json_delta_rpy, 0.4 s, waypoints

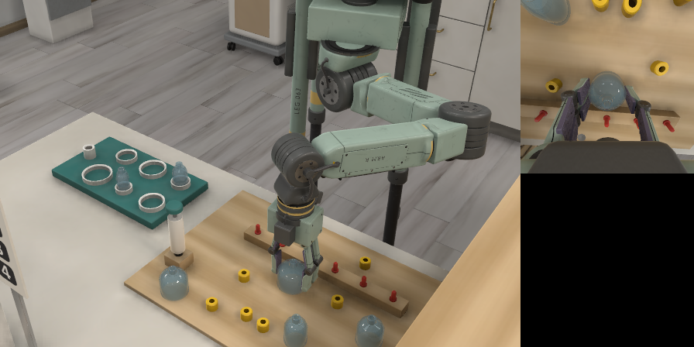R 724 2 44, 0 0 -100, -26 -97 0, 56. Camera 1576 190 883, -78 -23 -58, -28 96 0

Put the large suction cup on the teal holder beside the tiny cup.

{"arm": {"position": {"x": -7.4, "y": -18.2, "z": 26.4}, "grip": 0.39}}
